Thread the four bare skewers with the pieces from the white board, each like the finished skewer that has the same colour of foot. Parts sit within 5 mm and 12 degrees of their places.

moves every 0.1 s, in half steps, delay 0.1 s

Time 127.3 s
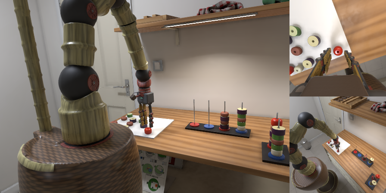C513 R496600522500600500564500424050e473441472

hold
R500508496
R500518496
R500530496
R500532500500500500492
R500528498
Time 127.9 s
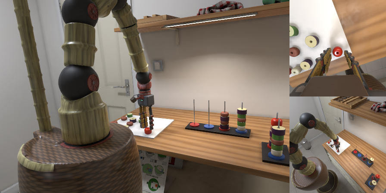C513 R496604522500600500564500424050e474443474

R500520496
R500508496
hold
hold
hold
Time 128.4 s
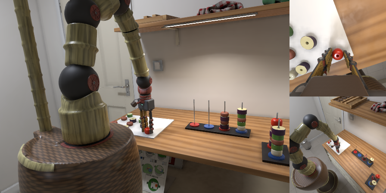C513 R496609522500600500564500424042e475447477

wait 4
R500496496
hold
hold
hold
R500496498500500500497
hold
hold
hold
